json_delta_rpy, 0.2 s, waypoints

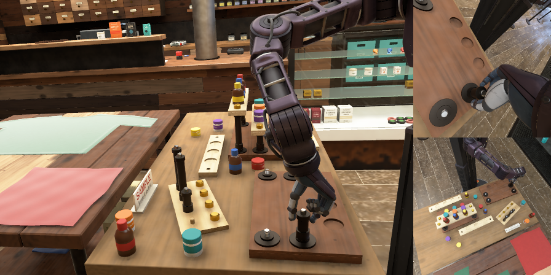R 453 -59 82, 30 -11 -95, -88 35 -32, 21, tips 13 16 105, 13 62 106, 6 37 62, -8 34 55, -18 33 50. Base. Camera 916 335 477, -50 -80 -34, -83 55 -7

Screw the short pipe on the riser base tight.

{"arm": {"position": {"x": 0.0, "y": 0.7, "z": -0.5}, "rotation": {"roll": 0.1, "pitch": 0.1, "yaw": -1.5}, "grip": 0.15, "thumb": {"thumb_x": 0.0, "thumb_y": 6.0, "thumb_z": 0.0}, "index": {"index_x": 0.0, "index_y": -6.0, "index_z": 0.0}, "middle": {"middle_x": 0.0, "middle_y": 0.0, "middle_z": -0.5}, "ring": {"ring_x": 0.0, "ring_y": -0.4, "ring_z": -0.2}, "little": {"little_x": 0.1, "little_y": 0.0, "little_z": 0.1}}}
